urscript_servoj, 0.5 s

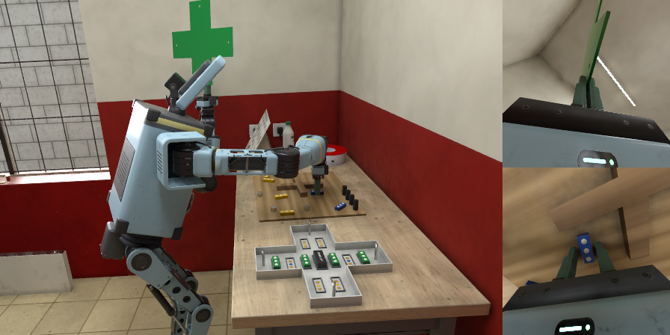R joints 107 28 -87 66 -95 89 -110, 618 -210 27, -1 0 -100, 52 85 -1, 34. L joints 53 -10 25 137 -58 24 132, 345 343 477, 7 3 100, -87 -49 8, 4. Torso joints 440. Base. Camera -249 -1416 635, 40 86 -32, 90 -43 -5
servoj([1.8679, 0.4803, -1.5155, 1.1593, -1.6543, 1.5493, -1.9144]) # right
rq_move(177) # right
servoj([0.9274, -0.1827, 0.4296, 2.3979, -1.0145, 0.4125, 2.2997]) # left
rq_move(246) # left
set_torso([0.440])
set_base([0.000, 0.000, 0.0000])

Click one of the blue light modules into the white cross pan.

servoj([1.8683, 0.4842, -1.5173, 1.1701, -1.6608, 1.5447, -1.9072]) # right
rq_move(255) # right
servoj([0.9287, -0.1762, 0.4280, 2.3975, -1.0165, 0.4104, 2.3033]) # left
rq_move(254) # left
